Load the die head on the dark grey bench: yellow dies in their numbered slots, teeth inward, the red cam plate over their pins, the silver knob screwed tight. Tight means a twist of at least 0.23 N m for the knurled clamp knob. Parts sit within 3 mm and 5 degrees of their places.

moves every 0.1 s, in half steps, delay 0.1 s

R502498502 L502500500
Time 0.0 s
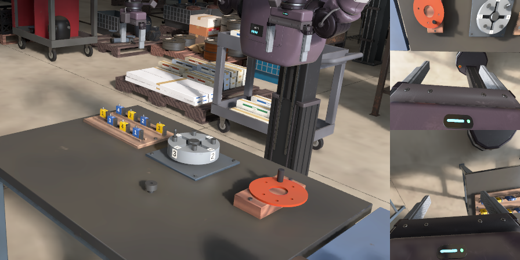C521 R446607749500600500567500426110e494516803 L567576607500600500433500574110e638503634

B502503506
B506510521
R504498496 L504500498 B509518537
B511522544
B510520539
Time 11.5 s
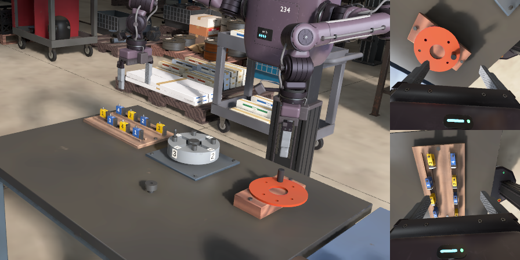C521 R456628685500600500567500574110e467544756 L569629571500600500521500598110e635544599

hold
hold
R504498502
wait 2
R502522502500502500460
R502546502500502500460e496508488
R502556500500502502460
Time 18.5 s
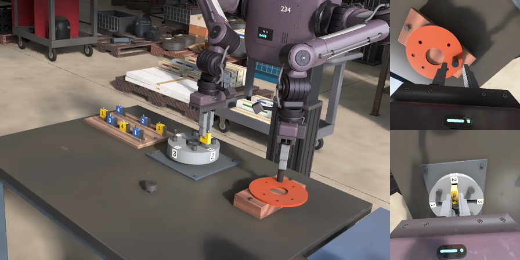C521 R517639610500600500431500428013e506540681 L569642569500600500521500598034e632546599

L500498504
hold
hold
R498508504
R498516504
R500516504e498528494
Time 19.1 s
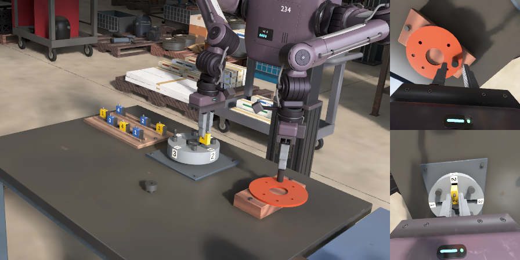C521 R516641610500600500431500428013e506541680 L569642570500600500521500598034e632546599

R500514504
R498514506
R500514504
R500514504
R500514504
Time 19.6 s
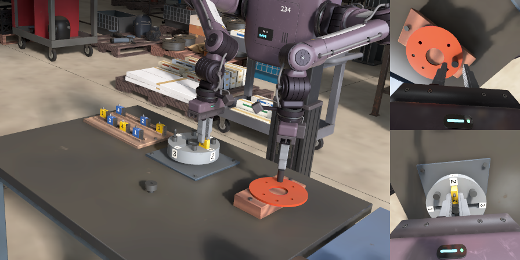C521 R516646610500600500431500428013e506545680 L569642570500600500521500598034e632546599

R500512504
R500508504
hold
hold
R498500504500500500519
hold
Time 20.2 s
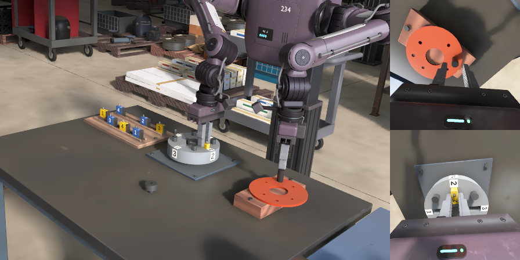C521 R516648610500600500431500428013e506547679 L569642570500600500521500598034e632546599

hold
hold
hold
hold
R502492506
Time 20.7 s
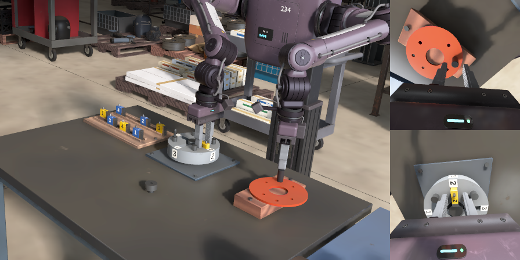C521 R516648610500600500431500428032e506547679 L569642570500600500521500598034e632546599

R500464506
R492440508
R466448528
R438470548
R422488559
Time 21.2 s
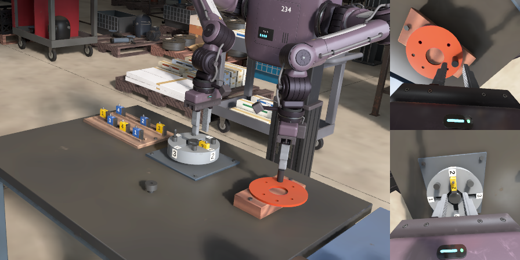C521 R509638616500600500431500428032e499539686 L569642570500600500521500598034e632546599

R420496561
R422502561500498500500
R422504559
R422504559e454506548
R422504559e454514550
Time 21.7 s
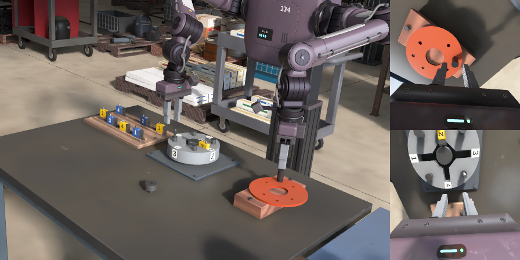C521 R487638632500600500432500427032e484536701 L569642570500600500521500598034e632546599

R420504561e458520548
R422506561500498500500e462520550
R422506559e468518546
R422506559e472520544
R426508557e476520540
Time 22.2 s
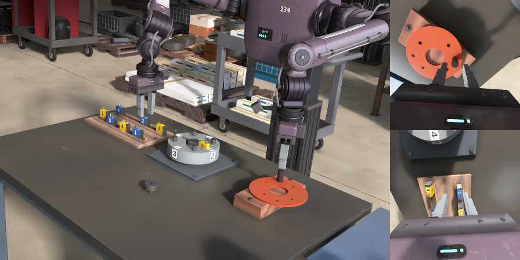C521 R465640648500600500432500426032e473540717 L568641570500600500521500598034e632547599

R432512553
R446520542500498500500e488522518
R462526530e490530510
R480516516e496520498
Re500510494
